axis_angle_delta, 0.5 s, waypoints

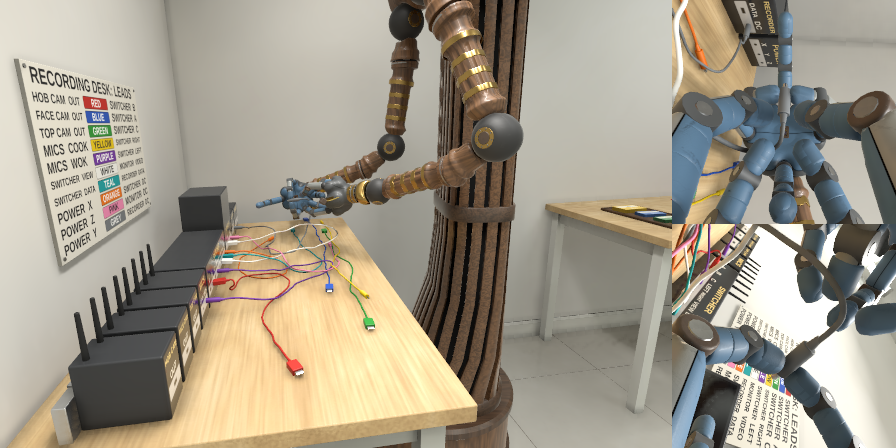R 507 -23 166, 2 100 7, 13 -7 99, 7, tips 0 -13 162, 116 0 177, 0 14 162, -116 0 176. L 440 0 176, 85 -50 -16, 46 56 69, 31, tips 0 25 179, 26 0 179, 0 -25 179, -25 0 179. Base. Camera 253 1367 436, 7 -97 -25, -100 -6 -3

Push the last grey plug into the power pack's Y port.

right position: 0.0 -0.2 0.0; gripper: 0.0; thumb: 0.0 0.5 -0.4; index: 0.0 0.0 0.0; middle: 0.0 -0.8 -0.6; ring: 0.0 0.0 0.0
left position: 0.0 -0.2 0.0; gripper: 3.1; thumb: 0.0 0.1 0.0; index: 0.1 0.0 0.0; middle: 0.0 0.0 0.0; ring: 0.0 0.0 0.0
base: 2.1 -10.5 -0.3
